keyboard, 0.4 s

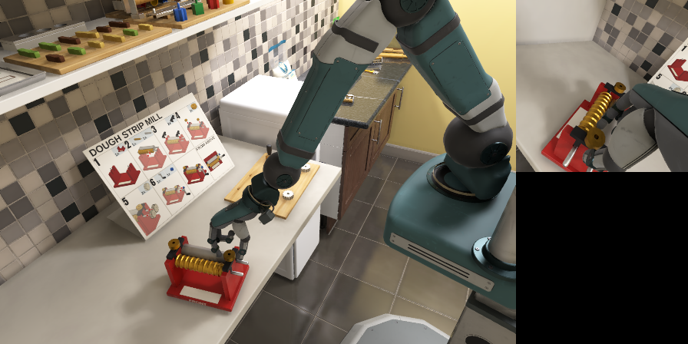R -113 599 515, -8 96 -27, -96 0 27, 20, tips 13 22 124, 16 71 125, 6 43 71. Base. Camera 1585, -5 59 81, 100 8 0

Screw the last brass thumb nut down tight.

> a1 s1 i16 q21 l1 x1 thumb 1 0 0 middle 0 0 1
